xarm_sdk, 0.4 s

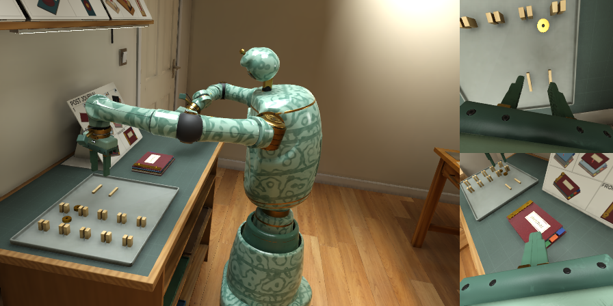R 493 -42 128, 47 67 -57, 82 -57 0, 0. L 640 381 108, 1 -1 -100, 90 -43 2, 44. Base. Camera 192 1415 632, 3 -93 -37, -99 -7 11
right.set_servo_cartesian([492.5, -42.3, 127.9, 179.9, -54.9, 55.1])
right.set_gripper_position(0)
left.set_servo_cartesian([639.7, 381.2, 108.1, 179.0, 0.2, 64.7])
left.set_gripper_position(340)
base.move(0.0, 0.0, 0.0)

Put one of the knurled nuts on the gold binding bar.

right.set_servo_cartesian([492.9, -42.3, 127.7, 179.9, -54.9, 55.1])
right.set_gripper_position(2)
left.set_servo_cartesian([640.1, 381.2, 107.7, 179.1, 0.3, 64.7])
base.move(26.1, 74.0, 0.0)
